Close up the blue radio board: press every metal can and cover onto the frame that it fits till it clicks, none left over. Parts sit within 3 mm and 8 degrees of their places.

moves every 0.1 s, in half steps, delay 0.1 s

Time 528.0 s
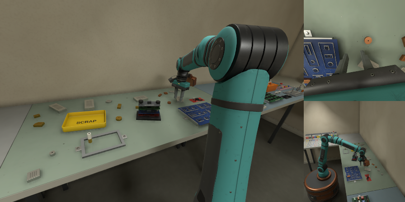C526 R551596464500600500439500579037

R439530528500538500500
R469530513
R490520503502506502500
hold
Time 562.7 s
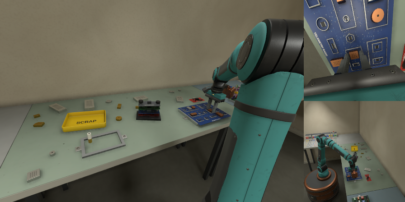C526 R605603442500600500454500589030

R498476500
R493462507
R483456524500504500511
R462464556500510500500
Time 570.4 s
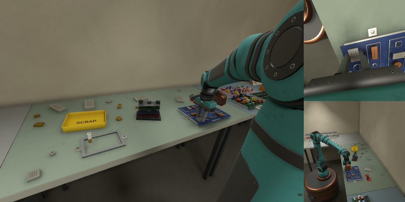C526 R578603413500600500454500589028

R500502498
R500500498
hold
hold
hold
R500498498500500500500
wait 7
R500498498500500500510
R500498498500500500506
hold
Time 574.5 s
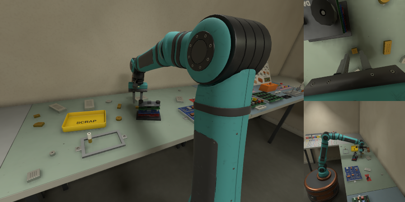C526 R485600443500600500401500486031

hold
hold
R500498498
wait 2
R498506500
R498518500
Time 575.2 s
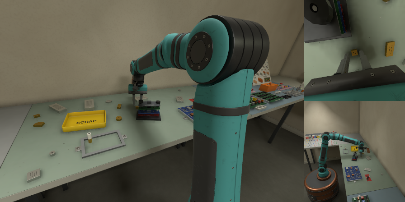C526 R485602443500600500401500486031

R498524500
R500524500
R500516498
hold
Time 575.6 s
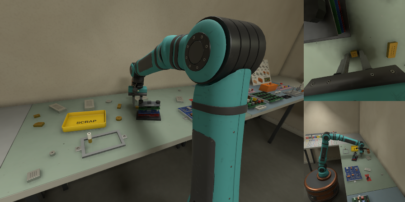C526 R485605443500600500401500486031

hold
R500498498500500500469
hold
hold
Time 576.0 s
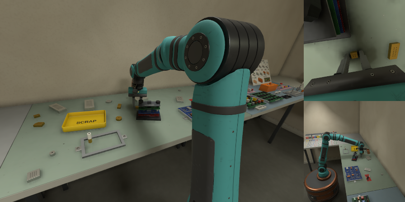C526 R485607443500600500401500486018

hold
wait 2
R500486498
R502472498500502500500
R510448497500506500500
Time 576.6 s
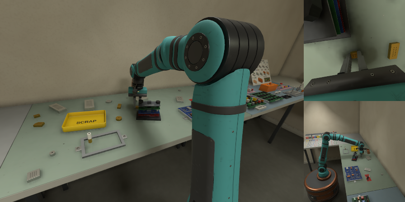C526 R485606444500600500401500486018

R526432497500512500500
R565436495500530500500
R605452493500548500500
R642474493500564500500
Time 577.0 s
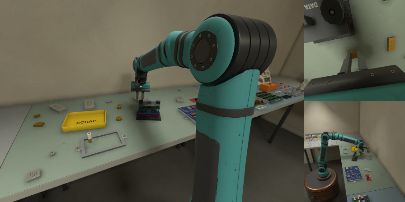C526 R494596443500600500400500500018

R664488491500574498500
R676496490500580498500
R680498491500582498500
R682498491500584498500
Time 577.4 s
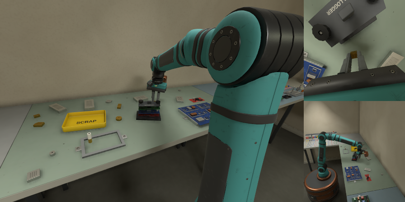C526 R517595442499600500407499536018

R682498491500582498500
R678498490500580498500
R670500490500576496500
R638504490498562496500
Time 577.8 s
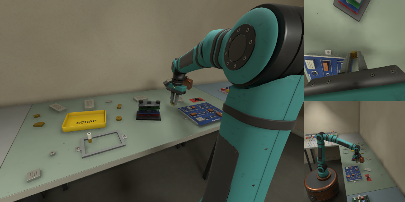C526 R546595441499600500432499574018

R599510492498546498500
R557514496500526498500
R528514497500514498500
R510510497
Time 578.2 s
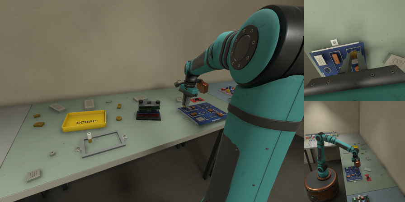C526 R562597440500600500453500588018

hold
hold
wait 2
R500504500
R500512500500498500500
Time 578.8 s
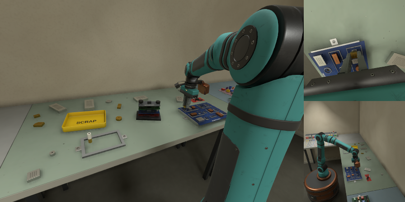C526 R562598440500600500454500589018

R500518500
R500518498
R500518498
R500518498
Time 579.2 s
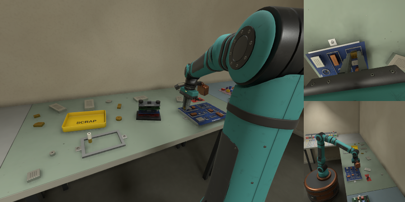C526 R562601440500600500453500589018

R500522498
R500524498
R500524498
hold
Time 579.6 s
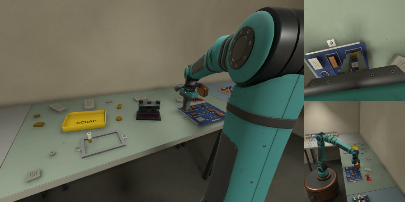C526 R562603440500600500453500588018

R500512498
R500502498
R500500498
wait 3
R500496498
hold
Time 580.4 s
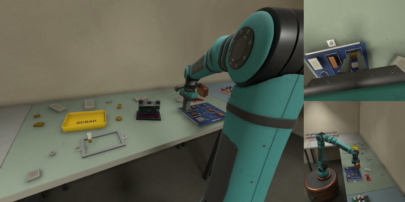C526 R562603440500600500453500588018

hold
hold
R500496498500500500510
R500496498500500500506
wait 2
R500494496
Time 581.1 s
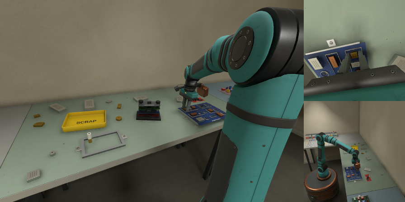C526 R563603440500600499453500588024

R500484498
R500472502
R501460512
R502458534500502500513
